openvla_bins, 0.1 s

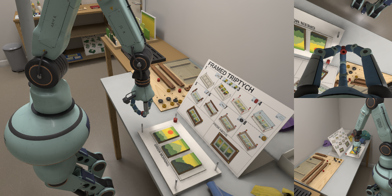R -15 63 883, 1 80 59, -29 -57 77, 12, tips 0 -13 146, 14 8 146, -12 7 146. Base. Camera 1478, -1 -81 -59

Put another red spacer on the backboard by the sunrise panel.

127 132 124 128 129 130 0 128 128 128 128 128 128 128 128 128 128 128 128
